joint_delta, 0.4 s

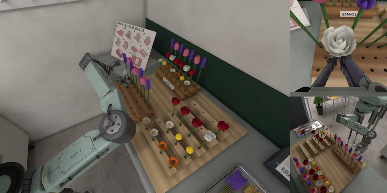R joints 5 109 -81 99 -110 97 91, 719 363 127, 64 1 -77, 1 -100 0, 5. Torso joints 590. Base. Camera 549 -226 645, 31 60 -74, 88 -47 -2

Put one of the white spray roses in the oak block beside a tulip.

R500491489508492494509501 B500500500
